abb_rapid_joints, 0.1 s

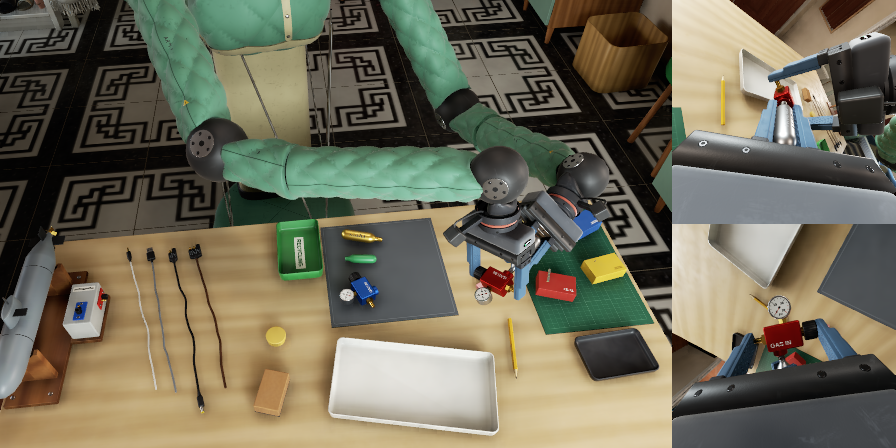R joints 64 -6 -62 65 -139 91 122, 901 273 129, 28 7 -96, -85 -44 -28, 82. L joints 24 23 2 92 -99 71 165, 885 317 143, 53 -80 -30, -55 -59 59, 21. Torso joints 695. Camera 1373 -118 920, -64 15 -76, 24 97 -2
T_ROB_R: MoveAbsJ [64.2,-5.7,-62.3,65.1,-139.4,91.0,121.6], vmax, fine, tool0;
T_ROB_R: g_MoveTo 82.3;
T_ROB_L: MoveAbsJ [23.7,23.1,2.1,92.4,-99.0,71.0,164.8], vmax, fine, tool0;
T_ROB_L: g_MoveTo 21.2;
Set_torso [695.4];

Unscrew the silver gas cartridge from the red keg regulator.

T_ROB_R: MoveAbsJ [64.2,-5.7,-62.3,65.1,-139.4,91.1,121.7], vmax, fine, tool0;
T_ROB_R: g_MoveTo 72.5;
T_ROB_L: MoveAbsJ [23.7,23.2,1.9,92.5,-99.2,71.1,164.8], vmax, fine, tool0;
T_ROB_L: g_MoveTo 36.2;
